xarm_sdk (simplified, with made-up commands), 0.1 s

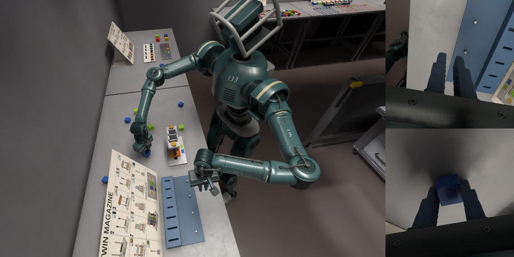R 547 -98 25, 0 0 -100, -86 -50 0, 31. L 422 303 171, 0 2 -100, 94 -34 0, 12. Base. Camera 626 581 919, -34 -58 -74, -86 51 -1
right.set_servo_cartesian([546.6, -98.2, 25.1, -179.9, 0.1, -59.8])
right.set_gripper_position(238)
left.set_servo_cartesian([422.2, 303.0, 171.5, -179.7, -1.0, 70.0])
left.set_gripper_position(93)
base.move(0.0, 0.0, 0.0)

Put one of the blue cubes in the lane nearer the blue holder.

right.set_servo_cartesian([546.5, -98.1, 25.0, -179.8, 0.1, -59.8])
right.set_gripper_position(181)
left.set_servo_cartesian([422.1, 303.0, 171.4, -179.7, -1.0, 70.0])
base.move(-0.2, 0.1, 0.0)
